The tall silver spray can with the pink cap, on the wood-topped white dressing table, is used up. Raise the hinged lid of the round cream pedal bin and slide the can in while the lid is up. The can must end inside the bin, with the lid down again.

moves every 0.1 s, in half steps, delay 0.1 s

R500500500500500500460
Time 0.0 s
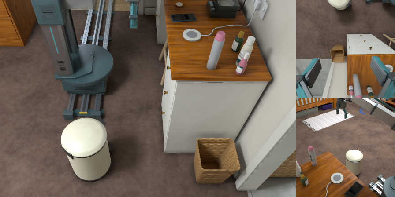C551 R490637458500600500496500600096e479590478

R495516502499496502460
R486544507497492505460
R477578511498486510460
R468604516497480512460
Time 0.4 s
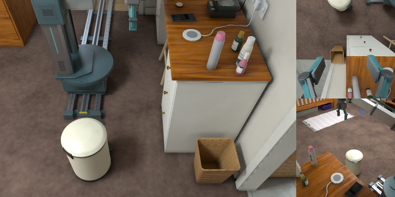C551 R489641458498600499493501600077e479592479

R465622519498476514460
R462628520498476514460
R462630520497476516460
R460630519499476517500
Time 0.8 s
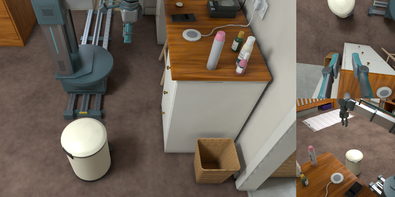C551 R483662461490599497479501598019e477609483

R459630521499476517500
R459632521499476517500
R461632522500474515500
R462630520501474516500
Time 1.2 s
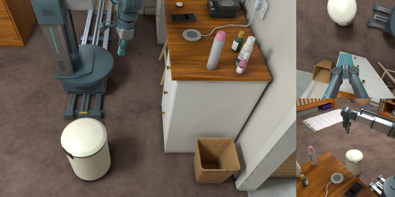C551 R476684465481598494466499594000e475630489

R462630520501476518500
R462630520501476518500
R461630522503476517500
R459630521503476517500
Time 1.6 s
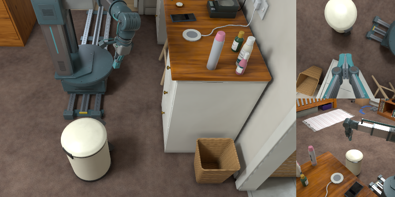C551 R469710468471595491451493587000e473656495

R460630519503476517500
R462630520503476517500
R462628520505478518500
R461630522505478518500
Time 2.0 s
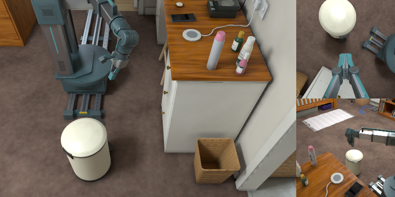C551 R463730471464593489442486580000e471671499

R461630522505478518500
R462630520505478518500
R460628519507478519500
R460630519507478519500
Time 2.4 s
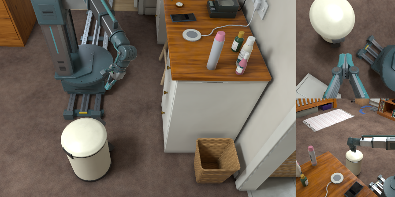C551 R455755475454588487433476570000e469698504

R462628520507478519500
R464626521507478519500
R467610518508482517500
R474590514508486512500
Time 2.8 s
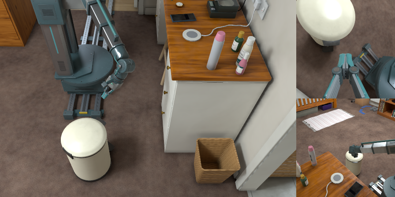C551 R449774478447584484428467561000e468714507

R482560509505490509500
R491532505
R497512503
hold
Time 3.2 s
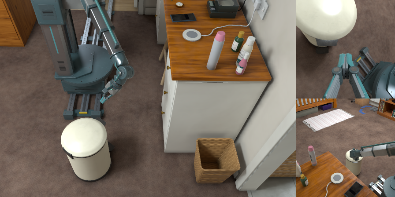C551 R446784480444581483427461556000e467726508

hold
R507528494500508500500
R516560490500514500500
R520590485499516502500
R518604484500516504500
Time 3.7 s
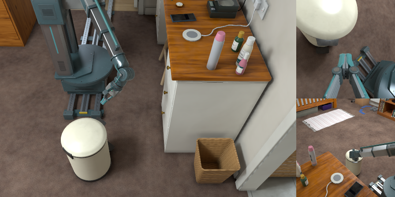C551 R447788479444581485429461558000e469730507

R510612487499512506500
R502618490498506508500
R496616489498502510500
R491606487498500510500
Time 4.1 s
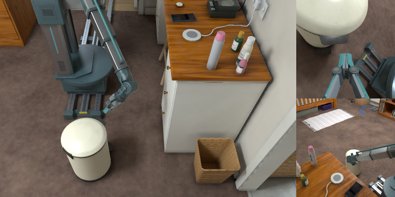C551 R449810477439579489435459564000e474753500

R480578476498500508500
R474544466
R474506466
R480478473
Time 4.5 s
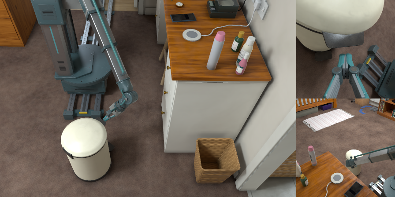C551 R446822472436576488437456564000e472764496

R488452483
R491434491
R492414490
R487400485
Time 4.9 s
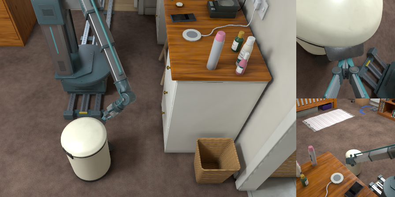C551 R444814470436576488437457564000e471755494

R481390478502500501500
R476384471503500499500
R475384464505502498500
R472386456505502498500
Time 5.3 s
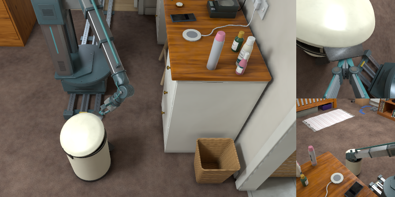C551 R441795466436576489437456564000e467737490

R468392450506502496500
R464396444506502496500
R457402440506502496500
R451408435506502496500
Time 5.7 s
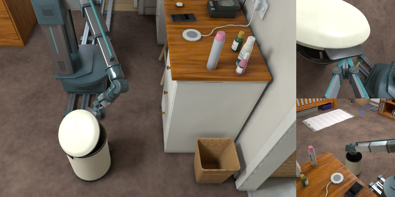C551 R437779459438578493437455563000e463724483

R444416430506502496500
R442424425506502496500
R439432419505502498500
R436440415507502499500
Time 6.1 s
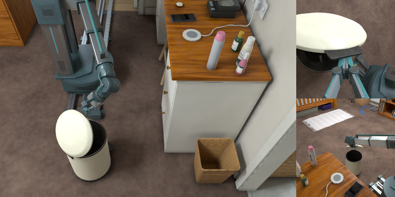C551 R428764447440580497436455563000e454711471

R432448413508500497500
R429456410506500496500
R429468410505502498500
R432478413503502497500
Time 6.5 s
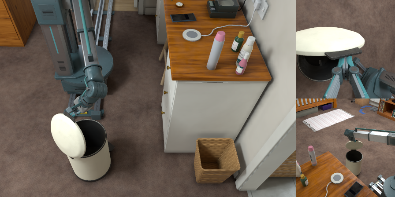C551 R416755432442581501436453561000e444702455

R440488421
R449492434
R467496456
R483498479
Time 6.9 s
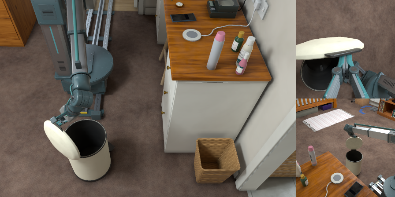C551 R406752418443582503436453561000e434699441

hold
hold
hold
R510470511501500498540
R523438522501500494540
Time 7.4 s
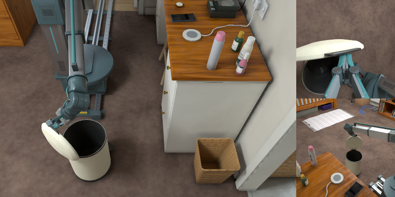C551 R404751416443582503436453561000e432699438

R544410534500500491540
R563402540499500488540
R584408541501500489540
R600418540501500489540
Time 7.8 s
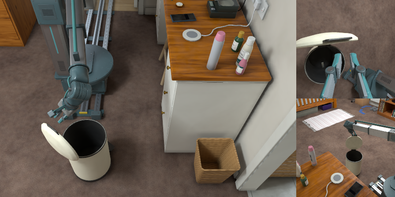C551 R410739420446584502434456561024e436687443

R614428540501500489540
R616434540501500489540
R618436539501500489530
R618438539501500489500
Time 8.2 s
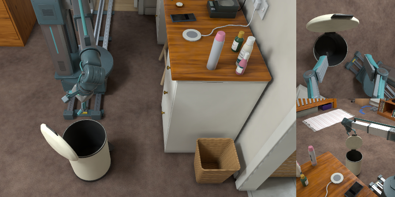C551 R428725427452588502431460561080e449673450

R621436539501500489500
R618436539499500488500
R619436538499500488500
R618438539501502489500
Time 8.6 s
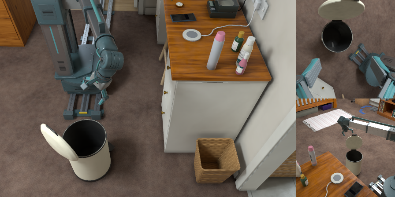C551 R449714434457590502429465561096e464662456

R619436538501500489500
R620436540501500489500
R620436540501500489500
R620438540501500489500
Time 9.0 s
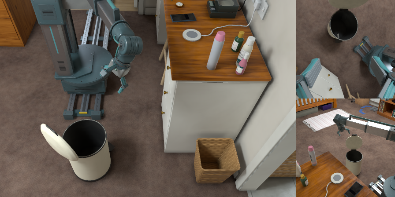C551 R472702442464593502426470561096e483649464

R619436538500500491500
R618436539501500489500
R618436539499500488500
R618436539499500488500
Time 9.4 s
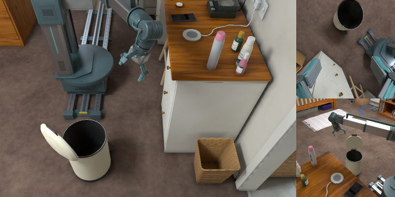C551 R493691448469595502425475561096e499638469

R619436538501500489500
R621436538501500489500
R621438539501500489500
R620436540501500489500
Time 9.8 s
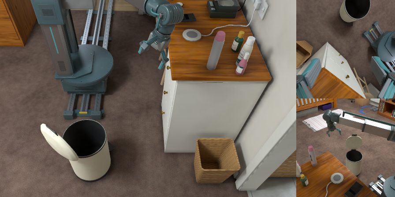C551 R513680455475597501423480561096e514627475

R618438539501500489500
R620438540499500488500
R620440540499502488500
R622442541500500487500
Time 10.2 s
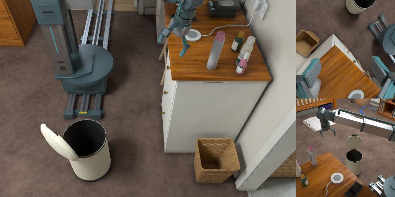C551 R534669462481598501422485561096e530617480

R625446540500500487500
R626452541500500485500
R628458542500500485500
R627464544499500482500
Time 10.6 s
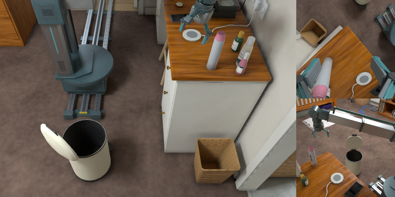C551 R552661468488599500422490561096e542610485

R614472540499500482500
R597482534500500485500
R562490522501500489500
hold
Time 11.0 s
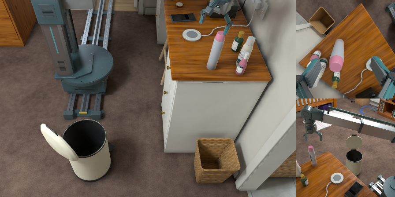C551 R572656475498600500421498561096e555605490

hold
hold
hold
R517522506
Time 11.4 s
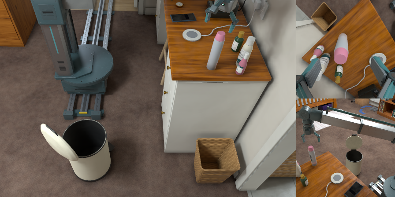C551 R576655476500600500421500561096e558604491

R533546511
R536568512
R524574509
R511572505
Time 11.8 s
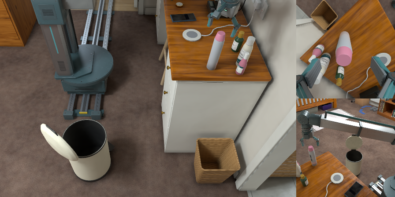C551 R581664478500600500421500561096e562613493

R504566502
R502544501
R500522500
hold
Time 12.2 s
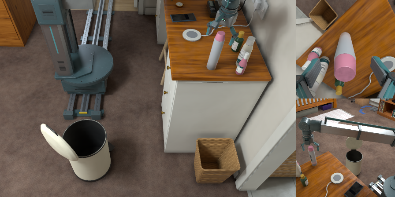C551 R582673478500600500421500561096e563620493

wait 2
R500500500500500500460
R500500500500500500460
R500500500500500500460
R500500500500500500460
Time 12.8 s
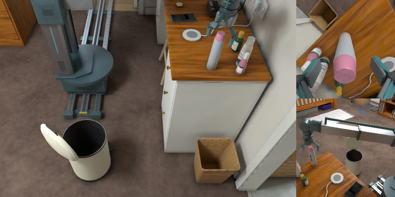C551 R582673478500600500421500561092e562621493

R500500500500500500460
R500500500500500500460
R500500500500500500460
R500500500500500500460
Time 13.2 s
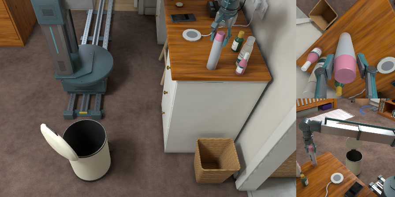C551 R582673478500600500421500561043e563621493

R500500500500500500490
R500500500500500500490
R496486500500500500490
R489458499
R470440497
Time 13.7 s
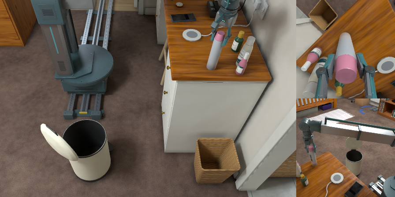C551 R582673478500600500421500561043e562621493

R444442496
R415462494
R391478493
R374492492
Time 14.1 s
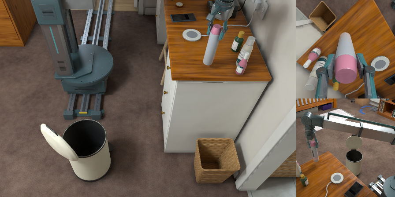C551 R574664477500600500421500561043e555613493

R367496491
R365498492
R365498492
R364504490
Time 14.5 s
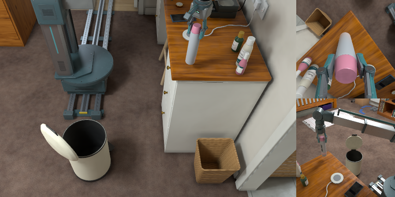C551 R552663476500600500421500561043e534612493

R366512489
R368524485
R372536480
R380552478
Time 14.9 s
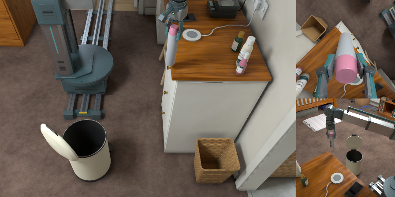C551 R529665474500600500421500561043e513614492

R388564475
R395576474
R402584470
R404590469
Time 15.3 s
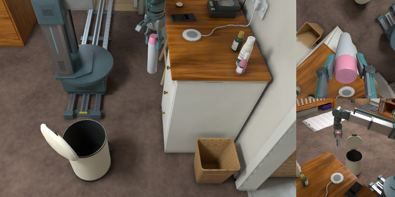C551 R509676470500600501421500561043e494624490

R407592468
R406590470
R406590470
R406590470
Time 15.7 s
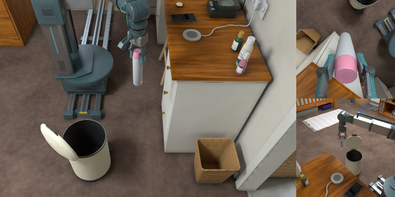C551 R492692464500600501421500561043e480638486

R407592468
R409592469
R407592468
R406590470
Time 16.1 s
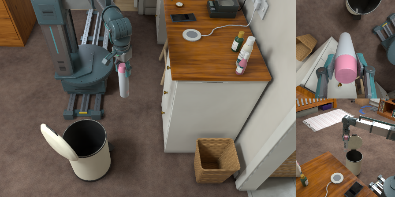C551 R476708459500600501421500561043e466652481

R408592470
R408592470
R409592473
R409594473
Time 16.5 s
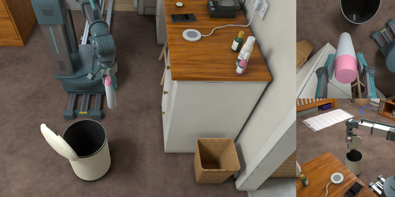C551 R459726453500600501421500561043e449669476

R410594476
R410596476
R410596476
R411596478
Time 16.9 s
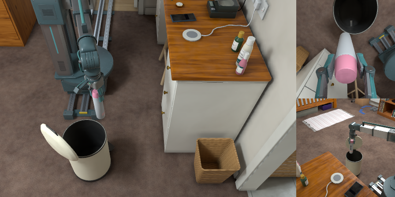C551 R445741449500600501421500561043e439680473

R413598479
R420590483
R432574484
R454550490
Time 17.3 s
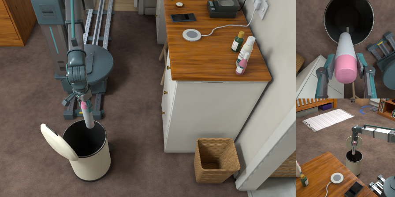C551 R430757445500600500421500561043e426695469

R476526495
hold
hold
hold
